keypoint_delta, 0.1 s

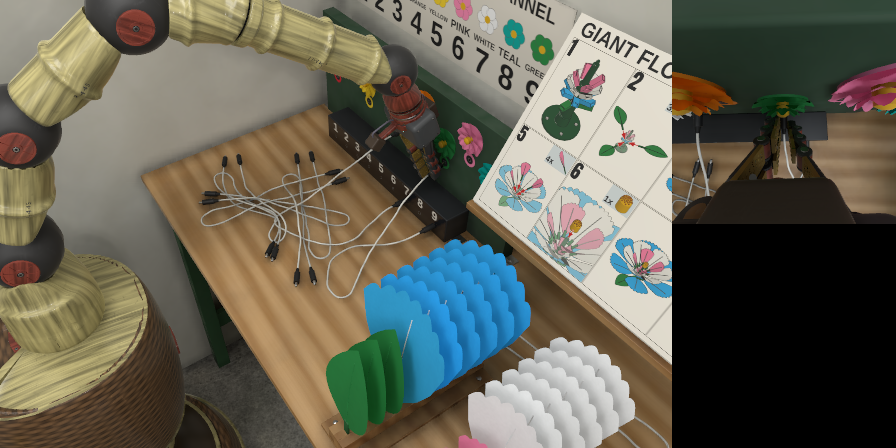R 159 793 944, 31 93 21, 55 0 -83, 11. Camera 919, -3 71 71, 100 4 0

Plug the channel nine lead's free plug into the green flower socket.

R487502492528485513523485520
